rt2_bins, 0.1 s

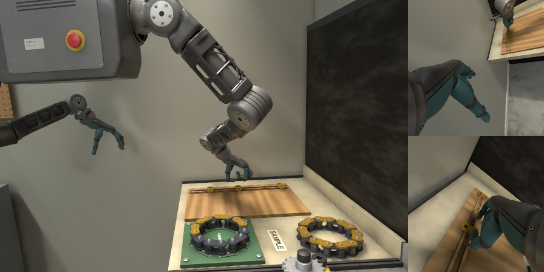R 400 -413 45, 1 -1 -100, 15 -99 2, 19, tips 17 24 106, 17 71 108, 6 44 74, -10 40 66. L 352 121 209, -1 -1 -100, -71 71 0, 96, tips 15 12 123, 21 -106 124, 4 -106 125, -13 -107 122. Base. Camera -713 -439 456, 97 14 -18, 14 -99 -5

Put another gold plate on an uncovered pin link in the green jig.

0 128 128 126 128 129 127 206 128 128 128 128 128 128 128 128 128 128 128 128 128 128 128 128 128 128 0 128 128 128 128 128 128 128 128 128 128 128 128 128 128 128
